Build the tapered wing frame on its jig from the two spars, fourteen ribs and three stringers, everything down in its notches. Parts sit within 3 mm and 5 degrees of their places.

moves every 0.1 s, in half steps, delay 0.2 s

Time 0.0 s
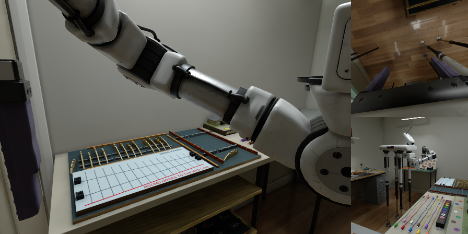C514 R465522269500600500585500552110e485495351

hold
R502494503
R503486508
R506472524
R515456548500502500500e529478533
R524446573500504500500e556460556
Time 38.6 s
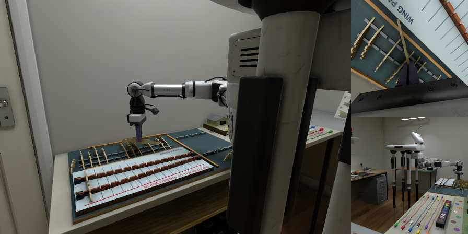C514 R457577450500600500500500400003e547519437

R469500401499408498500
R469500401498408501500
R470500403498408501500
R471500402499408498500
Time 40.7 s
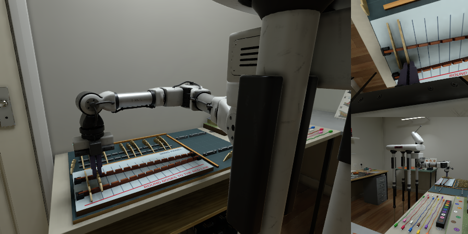C514 R437581386500600500586500551003e515523433

R500510500
R500512500
R500512500
R500514500
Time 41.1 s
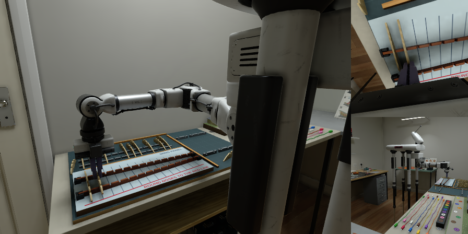C514 R437583386500600500586500551003e515524433

R500514500
R500514500
R500514500
R500514500
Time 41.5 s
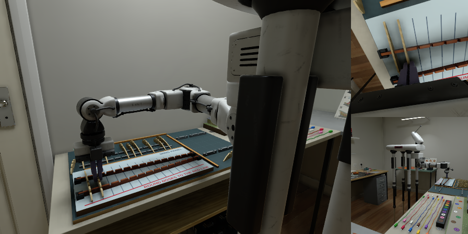C514 R437585386500600500586500551003e515525433

R500518500
R500520500
hold
hold
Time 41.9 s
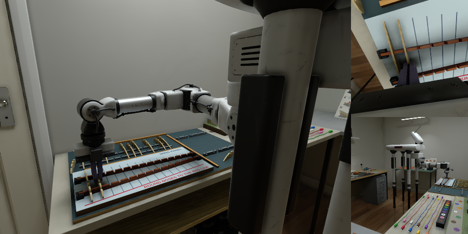C514 R437586386499600500586500551004e515526433

hold
R500512500
R500506500499500498512
R500504500
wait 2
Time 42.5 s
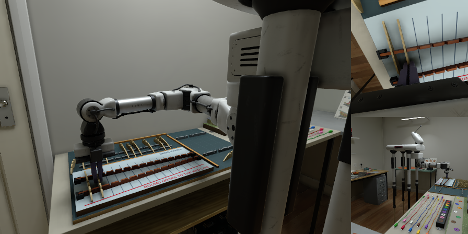C514 R437586386500600500586500551003e515526433

hold
hold
R500498500
R500490500
R500482500
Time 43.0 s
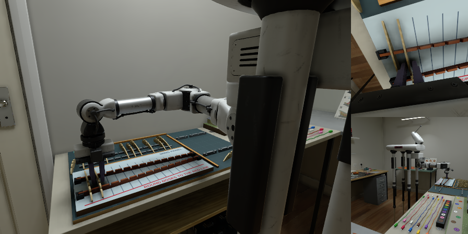C514 R437587386500600500586500551015e515526433

R499474503500504500500
R499472506500508500500
R492478517500524500500
R485490529500542500500
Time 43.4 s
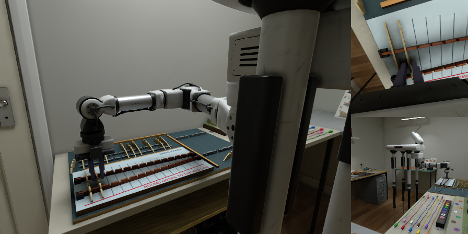C514 R437583386500600500586500550015e515524433

R480496542500562500500
R476500551500578500500
R474500558500588500500e500502500
R473500561501590502500e497506499
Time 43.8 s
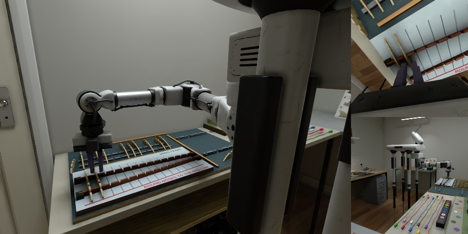C514 R434580392500600500597500523015e515522433

R473500561501590502500e497502499
R473500561500592500500
R472502559500592500500
R470500560502592499500
